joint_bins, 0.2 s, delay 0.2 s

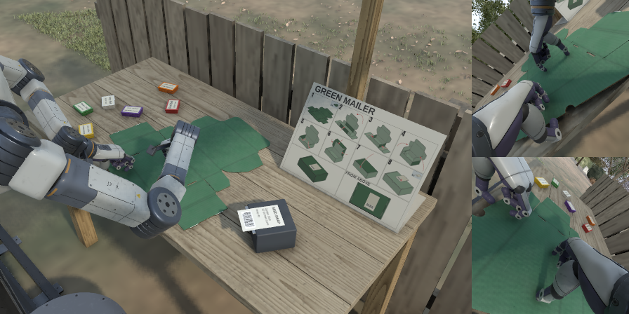R joints 41 16 -59 77 66 -60 -44, 513 32 15, 2 1 -100, 10 100 1, 59, tips 12 -5 123, 12 93 124, 6 44 73, -10 41 65, -21 39 59. L joints 40 42 -99 125 -10 -82 96, 360 104 12, 11 -1 -99, -99 5 -11, 22, tips 17 -20 108, 17 -70 107, 6 -43 75, -10 -40 66, -21 -39 59. Torso joints 768. Base. Camera 28 -958 956, 46 61 -64, 80 -61 -1

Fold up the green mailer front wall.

128 128 128 127 128 128 127 116 128 128 128 128 128 128 128 128 128 128 128 128 128 128 128 132 128 127 130 131 126 128 20 128 128 128 128 128 128 128 128 128 128 128 128 128 128 128 129 128 128 128
